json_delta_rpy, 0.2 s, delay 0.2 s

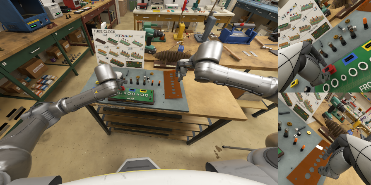R 565 -271 160, 0 0 -100, 100 -1 0, 13, tips 15 30 135, 16 71 135, 7 47 81, -11 43 72. L 595 84 74, 4 1 -100, -98 18 -4, 8, tips 16 -37 132, 16 -73 135, 7 -49 68, -11 -47 60. Base. Head -4 50. Camera 132 -7 554, 64 -5 -77, -7 -100 0

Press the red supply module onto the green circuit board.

{"left": {"position": {"x": 0.1, "y": 0.6, "z": 0.6}, "grip": 0.14, "thumb": {"thumb_x": -0.6, "thumb_y": 1.2, "thumb_z": 0.8}, "middle": {"middle_x": 0.0, "middle_y": -0.6, "middle_z": 3.0}, "ring": {"ring_x": 0.1, "ring_y": 0.2, "ring_z": 3.0}}}
